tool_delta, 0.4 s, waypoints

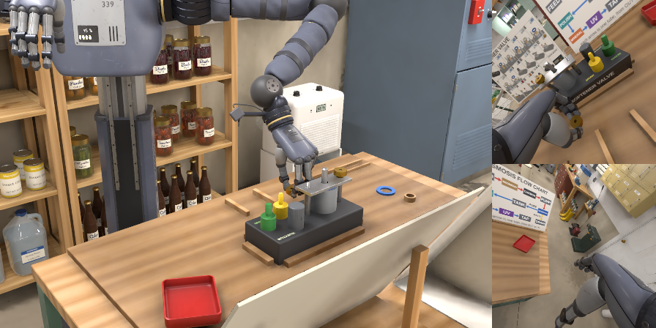R -340 221 992, 0 100 0, 4 0 -100, 96, tips 15 -12 123, 21 106 124, 4 106 125, -13 107 122, -28 104 102. L 103 546 1125, 1 100 0, -64 0 77, 17, tips 14 -30 124, 24 -62 125, 6 -62 125, -10 -43 56, -22 -42 51. Base. Camera 1445, 0 40 92, 100 0 0

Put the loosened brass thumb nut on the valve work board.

R500501501t500500500 L498504530499500503485t502481494i498511496m501508497r500500501l501501501 B500500500
